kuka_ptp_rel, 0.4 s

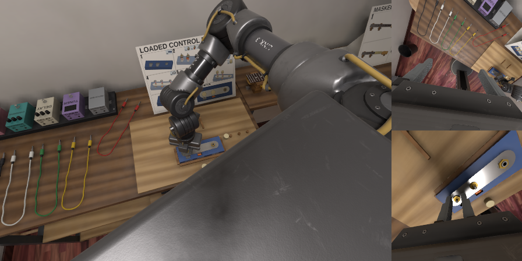R joints 80 22 -128 113 -54 -24 -136, 373 -187 55, 0 0 -100, -74 -68 0, 22. L joints 133 20 -130 82 -75 43 143, 577 261 500, 0 0 -100, 0 -100 0, 110. Torso joints 918. Head -36 60. Camera 104 -39 747, 40 -29 -87, -58 -81 0

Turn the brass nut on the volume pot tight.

R: PTP_REL {A1 -0.01, A2 -0.08, A3 0.00, A4 0.03, A5 -0.04, A6 -0.04, A7 0.01}
R: GRIP(11.6)
